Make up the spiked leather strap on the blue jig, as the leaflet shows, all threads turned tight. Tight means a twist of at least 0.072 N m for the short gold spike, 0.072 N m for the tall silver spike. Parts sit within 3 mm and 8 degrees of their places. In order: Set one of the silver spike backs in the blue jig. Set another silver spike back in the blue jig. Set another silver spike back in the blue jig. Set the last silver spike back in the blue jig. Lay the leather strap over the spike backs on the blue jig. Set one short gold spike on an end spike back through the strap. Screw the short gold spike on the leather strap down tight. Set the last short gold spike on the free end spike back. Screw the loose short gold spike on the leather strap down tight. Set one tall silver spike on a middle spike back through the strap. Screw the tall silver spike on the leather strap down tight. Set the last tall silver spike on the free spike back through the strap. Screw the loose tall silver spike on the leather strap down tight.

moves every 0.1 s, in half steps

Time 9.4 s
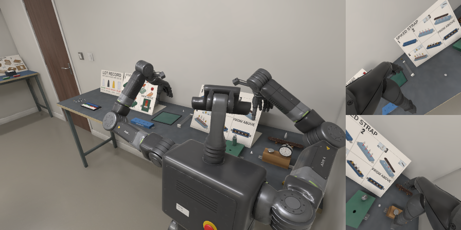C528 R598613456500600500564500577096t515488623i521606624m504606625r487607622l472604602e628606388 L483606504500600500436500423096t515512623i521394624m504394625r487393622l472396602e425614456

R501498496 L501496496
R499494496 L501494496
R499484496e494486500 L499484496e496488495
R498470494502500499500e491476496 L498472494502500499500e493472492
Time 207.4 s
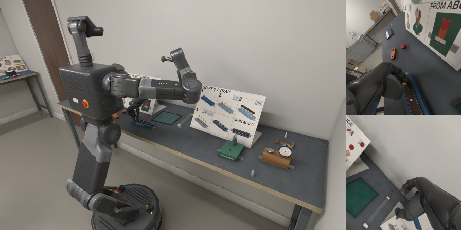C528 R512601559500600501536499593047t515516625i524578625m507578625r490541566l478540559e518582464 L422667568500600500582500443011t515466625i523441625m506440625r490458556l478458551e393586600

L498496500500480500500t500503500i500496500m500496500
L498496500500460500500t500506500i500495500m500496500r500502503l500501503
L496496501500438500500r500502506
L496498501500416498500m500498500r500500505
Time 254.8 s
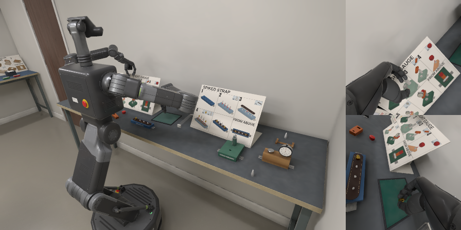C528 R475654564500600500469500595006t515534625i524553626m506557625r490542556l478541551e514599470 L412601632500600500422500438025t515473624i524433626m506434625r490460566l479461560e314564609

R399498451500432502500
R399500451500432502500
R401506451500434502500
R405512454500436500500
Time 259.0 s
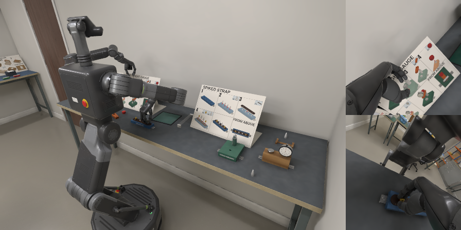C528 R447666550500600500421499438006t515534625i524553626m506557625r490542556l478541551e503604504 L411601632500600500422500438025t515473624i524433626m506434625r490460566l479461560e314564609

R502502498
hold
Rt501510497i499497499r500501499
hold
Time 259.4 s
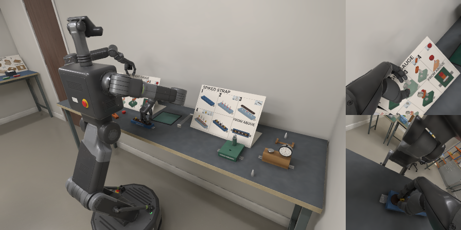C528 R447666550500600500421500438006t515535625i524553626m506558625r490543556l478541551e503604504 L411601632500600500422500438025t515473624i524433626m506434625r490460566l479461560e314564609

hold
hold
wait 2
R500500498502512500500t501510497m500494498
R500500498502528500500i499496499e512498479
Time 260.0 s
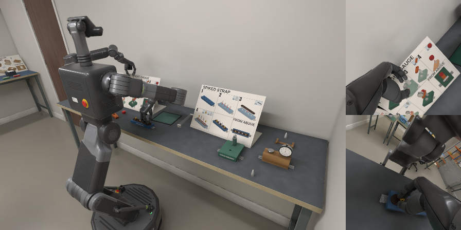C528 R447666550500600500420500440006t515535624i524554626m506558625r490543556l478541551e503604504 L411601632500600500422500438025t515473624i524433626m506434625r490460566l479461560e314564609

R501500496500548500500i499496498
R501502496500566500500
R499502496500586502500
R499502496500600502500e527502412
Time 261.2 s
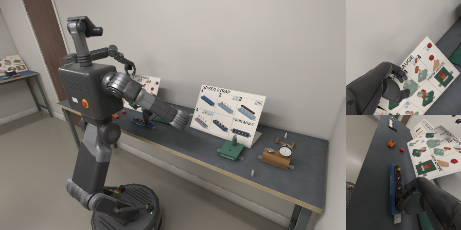C528 R446666550500600500466500594005t515535624i524553625m506558625r490543556l478541551e502621464 L411601632500600500422500438025t515473624i524433626m506434625r490460566l479461560e314564608

R500502500502612500500
R500500500500612500500
R500500500500612500500
R500500502500610500500
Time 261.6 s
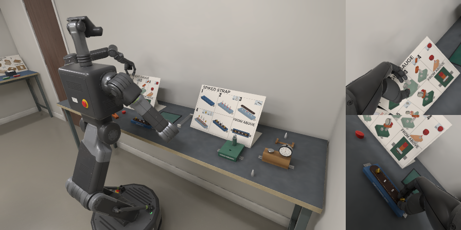C528 R446666550499600501538499593005t515535624i524553625m506558626r490543556l478541551e484638466 L411601632500600500422500438025t515473624i524433626m506434625r490460566l479461560e314564609

R500500500500594498500
R500500500500574498500
R502500498500542498500e457518528
R502500498m500493497
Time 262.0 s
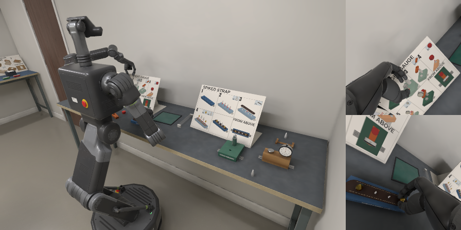C528 R446666550500600502578499563005t515535624i524553625m506558626r490543556l478541551e468647472 L411601632500600500422500438025t515473624i524433626m506434625r490460566l479461560e314564609

R502500498498504500500
hold
hold
Rt500505499i499499500m499496499
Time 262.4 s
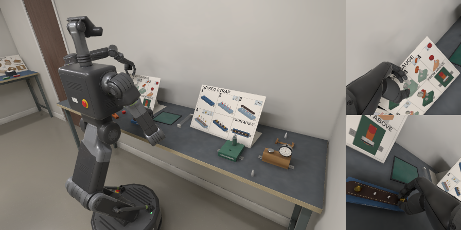C528 R446666550500600501579499562005t515535624i524553625m507558626r490543556l478541551e468647473 L411601632500600500422500438025t515473624i524433626m506434625r490460566l479461560e314564609

R500500500500498500500t499500500i500500501m499500500
Rt500499500i500501500m500501500
R502500498500496500500t500499500i500502500m501502500
R502500498500488500500t500498500i500503500m501502500
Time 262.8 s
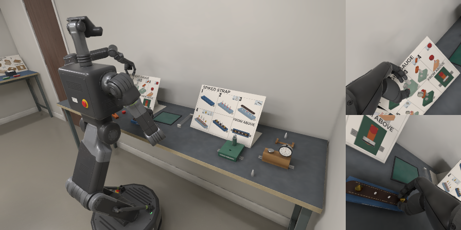C528 R446666550500600501577499563009t515533625i524555626m507560626r490543556l478541551e468647473 L411601632500600500422500438025t515473624i524433626m506434625r490460566l479461560e314564609

R502498498502474500500t500497500i500503500m500503500
R502496498502452500500t500494499i501513500m500506499r500498504l500499502
R502496498500430500500t500496500i500509500r500499503l501497503e576460464
R503496497500408500500m500503500r500498507l501498505
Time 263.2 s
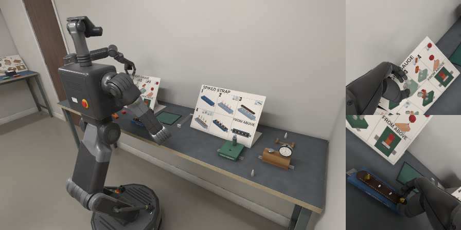C528 R446666550501600501551499586022t515528624i525565626m507566625r490542559l478539554e477643469 L411601632500600500422500438025t515473624i524433626m506434625r490460566l479461560e314564609

R502496498500394500500r500500504
R501496496500384500500r500500504
R500498498500384502500r500500502l500500502
R502498498500386502500r500500502
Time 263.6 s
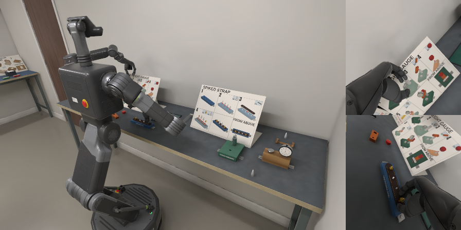C528 R446666550501600500477500597023t515528625i524565626m507566626r490541564l479539558e496628463 L411601632500600500422500438025t515473624i524433626m506434625r490460566l479461560e314564608

R502496500500388502500r500500502l500500502
R502496500500392502500
R502496500501392504500r500499501e550418565
R502496500500392502500r500499501e540422583
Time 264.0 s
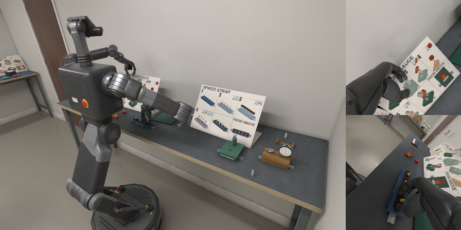C528 R446666550500600501418500557023t515528625i524565626m507566626r490541566l478539559e508612471 L411601632500600500422500438025t515473624i524433626m506434625r490460566l479461560e314564609

R504496501500388500500
R500498500498384500500
R498498498498382502500
R498496498498382502500
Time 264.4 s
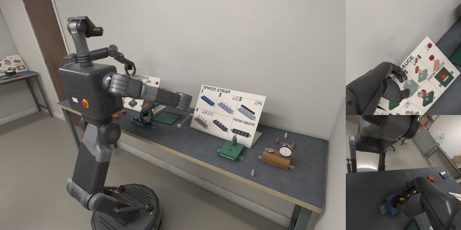C528 R447666550500600501401500485023t515528625i524565626m507566626r490540566l478539559e508606489 L411601632500600500422500438025t515473624i524433626m506434625r490460566l479461560e314564609

R500496498498382500500e465488606
R500498498500382498500
R500498498500382498500
R500498498498382498500
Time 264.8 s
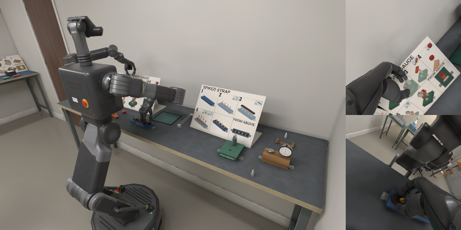C528 R447666550499600501440500420023t515528625i524565626m507566626r490540566l478539559e501604507 L411601633500600500422500438025t515473624i524433626m506434625r490460566l479461560e314564608

R500496500498380498500e451472589
R500498500500380498500e456454584
R500498498500382498500e459450573
R500498498500382498500e461454562
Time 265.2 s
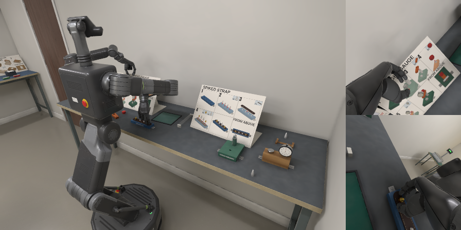C528 R447666550500600500514500401023t515528625i524565626m507566626r490540566l478539559e492597522 L411601633500600500422500438025t515473624i524433626m506434625r490460566l479461560e314564608

R500496498500384498500e462446558
R500496498500398498500
R500498498500420498500
R499498496500450498500
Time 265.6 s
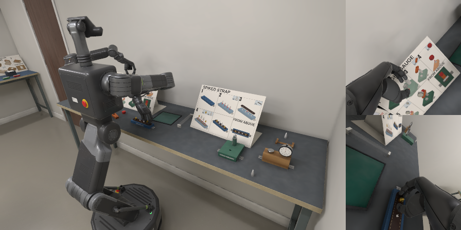C528 R447666550501600500570500429023t515528625i524565626m507566626r490540566l478539559e487589530 L411601632500600500422500438025t515473624i524433626m506434625r490460566l479461560e314564609

R502498498500476500500
hold
hold
hold
Rt500505500i499495500m500496500
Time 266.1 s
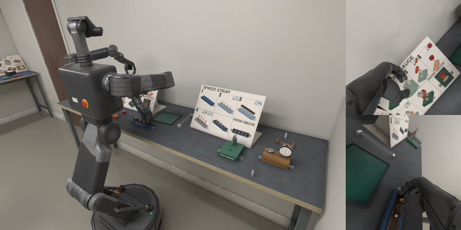C528 R447666550500600500575500433023t515528625i524565626m507566626r490540566l478539559e486588531 L411601632500600500422500438025t515473624i524433626m506434625r490460566l479461560e314564609

Rt500506500i499493500m500494500
Rt500506500i500493500
Rt500506500i500493500m500494500
Rt500503500i500493500m500494500
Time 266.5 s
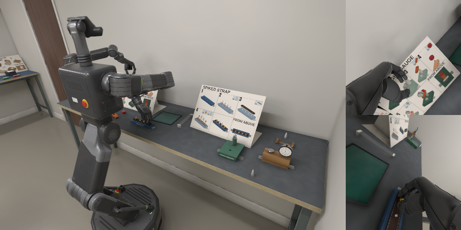C528 R447666550500600500574500433010t515534625i524558626m507560626r490540566l478539559e486588531 L411601632500600500422500438025t515473624i524433626m506434625r490460566l479461560e314564609

Rt500500499i500493499m500499499
Rt501506498i499497498m499498498
Rt501512496i499498498m499497498r500500497l501500498
R500498498500504500500
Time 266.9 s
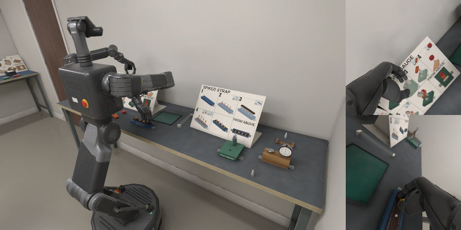C528 R447666550500600500574500433007t515534624i524555625m506558625r490540565l479539559e486588531 L411601632500600500422500438025t515473624i524433626m506434625r490460566l479461560e314564609

R499500496500516500500t501509498r500500497l501501497
R501500496500532500500m500496498r500500497
R502500498502554500500i499496499m500495498r500500497l500500498e508512490
R502500498502574500500i499497499r500500497l500500498
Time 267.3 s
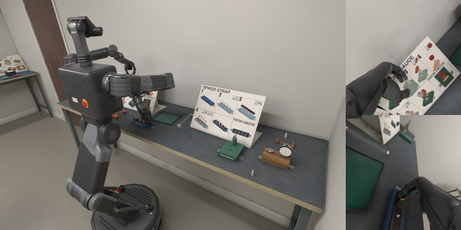C528 R447666550500600500560500420007t515535625i524555625m506559626r490540561l479540555e487590530 L411601632500600500422500438025t515473624i524433626m506434625r490460566l479461560e314564609

R502500498500596500500
R501500496500608502500e534522459
R501500496500616502500t501509497i499497499r500501498l500501498
R501500496500616502500t501510497i499496499m500494498
